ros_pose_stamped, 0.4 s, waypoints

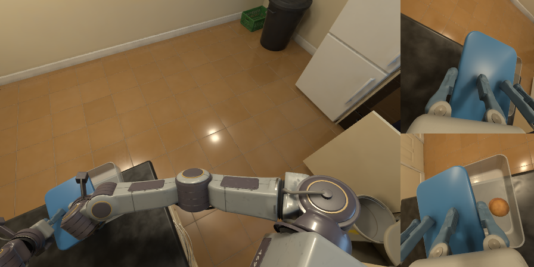R 546 70 1022, 62 -7 -78, -36 -91 -20, 33. L 583 173 1023, 50 -36 -78, -34 -92 20, 35. Base. Camera 199 -54 1613, 29 -40 -87, -81 -58 0
right_pose: {position: {x: 0.5457, y: 0.0697, z: 1.0216}, orientation: {x: -0.920, y: 0.208, z: -0.330, w: 0.035}}
right_gripper: {position: 0.0330}
left_pose: {position: {x: 0.5833, y: 0.1728, z: 1.0227}, orientation: {x: 0.935, y: -0.137, z: 0.292, w: 0.150}}
left_gripper: {position: 0.0347}
base: {forward: 0.0000, left: 0.0000, turn_left: 0.000}

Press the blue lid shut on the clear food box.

right_pose: {position: {x: 0.5366, y: 0.0200, z: 1.0147}, orientation: {x: -0.917, y: 0.243, z: -0.316, w: 0.027}}
right_gripper: {position: 0.0298}
left_pose: {position: {x: 0.5806, y: 0.1128, z: 1.0154}, orientation: {x: 0.933, y: -0.174, z: 0.271, w: 0.163}}
left_gripper: {position: 0.0323}
base: {forward: 0.0000, left: 0.0001, turn_left: 0.000}
